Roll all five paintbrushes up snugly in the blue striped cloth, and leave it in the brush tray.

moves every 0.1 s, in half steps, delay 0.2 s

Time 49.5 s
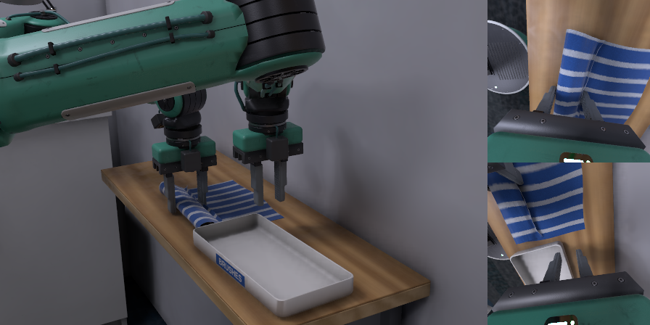C519 R508607509500600500591500542030e506521420 L470619533500600500591500542050e394543582

hold
L497498500500500500497
L497498500500500500490
hold
L497500500500500500510
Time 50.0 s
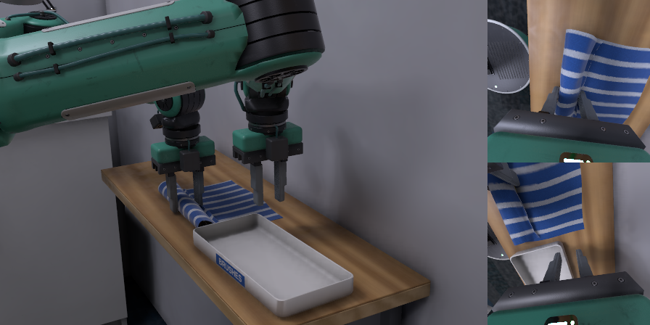C519 R508607509500600500591500542030e506521420 L470619533500600500591500542029e394544582

L497498500500500500524
hold
L497494500
L497478500
R497498503 L500458506
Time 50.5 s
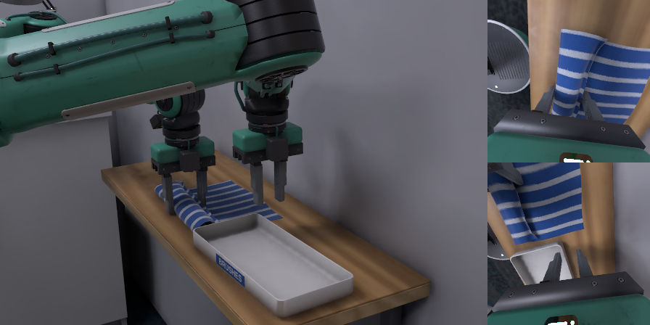C519 R508607509500600500591500542030e506521420 L470619533500600500591500542053e394544583

R498500515 L506450521
R499502531 L512456543e494476505
R500506544 L525474572e494486505
R499506550 L536492592501500499476e497498503
R501510548 L550508593
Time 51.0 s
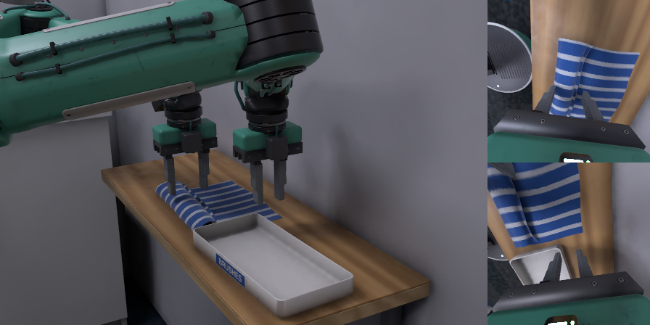C519 R509607513500600500591500542030e506522426 L473609540500600500591500542053e392538584

R502510547 L563512580
R501520537 L567516564
R500530524 L559518549
R501532513 L543524531
R500530508 L525528515
